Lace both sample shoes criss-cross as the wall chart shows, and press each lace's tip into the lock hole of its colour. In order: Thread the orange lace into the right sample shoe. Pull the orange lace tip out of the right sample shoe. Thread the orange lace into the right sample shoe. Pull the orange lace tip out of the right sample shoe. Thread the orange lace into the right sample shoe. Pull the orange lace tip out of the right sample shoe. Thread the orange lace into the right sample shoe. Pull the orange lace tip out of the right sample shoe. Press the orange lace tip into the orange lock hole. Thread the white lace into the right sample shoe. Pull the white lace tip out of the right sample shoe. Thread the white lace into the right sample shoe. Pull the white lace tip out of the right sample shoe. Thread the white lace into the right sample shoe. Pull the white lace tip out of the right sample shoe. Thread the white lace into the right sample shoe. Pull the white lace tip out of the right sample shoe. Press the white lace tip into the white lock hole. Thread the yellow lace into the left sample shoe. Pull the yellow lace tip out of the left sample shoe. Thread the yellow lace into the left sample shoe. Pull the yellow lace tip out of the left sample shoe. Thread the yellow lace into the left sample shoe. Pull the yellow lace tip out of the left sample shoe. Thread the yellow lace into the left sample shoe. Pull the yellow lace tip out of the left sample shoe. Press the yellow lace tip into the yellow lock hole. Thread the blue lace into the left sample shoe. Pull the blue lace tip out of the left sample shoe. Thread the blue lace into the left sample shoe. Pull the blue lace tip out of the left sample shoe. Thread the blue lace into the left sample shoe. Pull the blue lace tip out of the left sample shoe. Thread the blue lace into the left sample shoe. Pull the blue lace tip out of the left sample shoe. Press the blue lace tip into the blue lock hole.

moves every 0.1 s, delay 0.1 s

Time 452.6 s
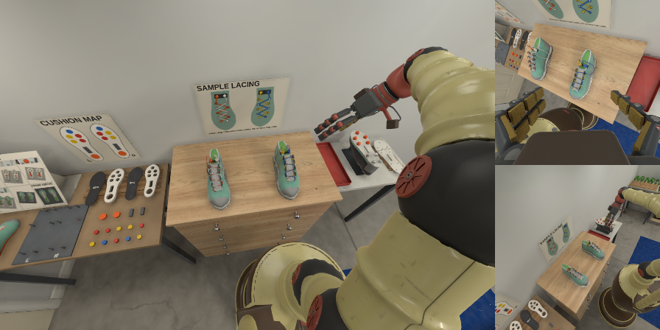C554 R568610370455588513578532555132e551536271

hold
hold
hold
hold
hold
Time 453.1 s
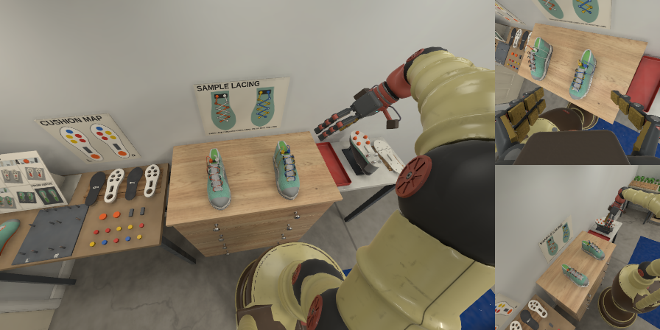C554 R568611370455588513578532555132e551536271

done
